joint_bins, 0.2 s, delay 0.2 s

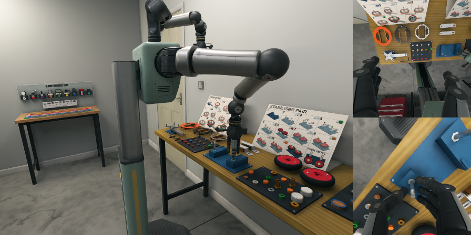R joints 87 55 -117 126 -63 -18 101, 376 -237 79, 3 5 -100, 56 83 6, 18, tips 0 -17 146, 23 16 147, 0 18 147, -23 16 147. L joints -19 146 51 110 -82 54 -120, 431 224 529, 0 0 -100, 0 -100 0, 126, tips 0 76 145, 23 -74 147, 0 -74 147, -23 -74 147. Torso joints 870. Base. Camera -208 -980 495, 34 91 -24, 93 -36 -3

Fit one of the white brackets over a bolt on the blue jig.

136 131 133 135 119 135 134 38 128 127 127 128 129 128 128 128 128 128 129 128 128 128 128 128 128 128 128 255 128 128 128 128 128 128 128 128 128 128 128 128 128 128 128 128
